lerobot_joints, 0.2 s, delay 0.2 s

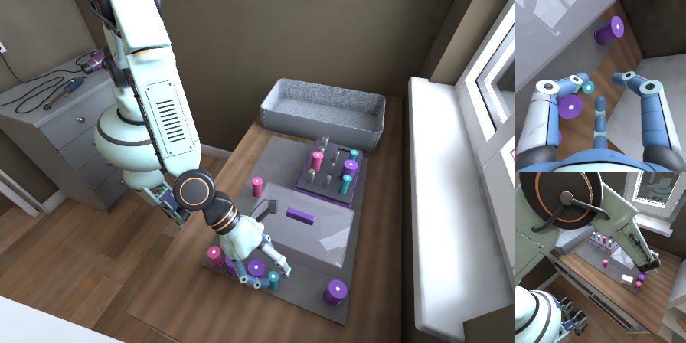R joints 38 40 97 103 24 -61, 569 -355 106, 69 -11 -71, 21 -92 35, 40, tips 0 -29 147, 24 14 146, -24 14 147. Torso joints 268. Base. Camera 613 -547 638, -26 62 -74, 93 37 -1
{"j1.pos": 37.7, "j2.pos": 40.2, "j3.pos": 96.8, "j4.pos": 103.0, "j5.pos": 23.7, "j6.pos": -61.1, "grip.pos": 28, "thumb_x.pos": 0.0, "thumb_y.pos": -28.5, "thumb_z.pos": 147.1, "index_x.pos": 24.4, "index_y.pos": 13.8, "index_z.pos": 146.5, "middle_x.pos": -24.3, "middle_y.pos": 14.0, "middle_z.pos": 146.7, "t1.pos": 267.8, "forward.pos": 0.0, "left.pos": 0.0, "turn_left.pos": 0.0}

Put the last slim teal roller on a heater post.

{"j1.pos": 37.6, "j2.pos": 41.3, "j3.pos": 96.6, "j4.pos": 105.5, "j5.pos": 23.8, "j6.pos": -63.6, "grip.pos": 29, "thumb_x.pos": 0.0, "thumb_y.pos": -28.6, "thumb_z.pos": 147.0, "index_x.pos": 24.4, "index_y.pos": 13.7, "index_z.pos": 146.5, "middle_x.pos": -23.7, "middle_y.pos": 13.7, "middle_z.pos": 146.6, "t1.pos": 267.9, "forward.pos": 0.0, "left.pos": 0.0, "turn_left.pos": 0.0}
